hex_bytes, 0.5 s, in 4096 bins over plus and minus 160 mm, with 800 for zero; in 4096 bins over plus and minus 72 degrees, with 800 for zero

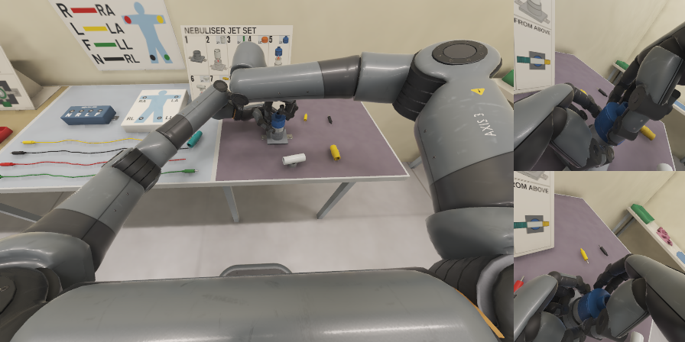R 73 385 493, 1 100 -1, 93 -1 36, 46, tips 17 17 124, 26 78 125, 6 81 124, -14 42 56. L 72 427 499, 73 38 -58, -62 1 -78, 22, tips 16 -20 123, 26 -70 125, 6 -45 63, -14 -43 56. Base. Camera 482, 0 82 57, 100 0 0

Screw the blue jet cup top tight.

7DD8228037FB8035F66A77FB7DF7FE7FF8168008007FD8008027EB863800800800800800800ED4800800800800800800800800800800800800800800800
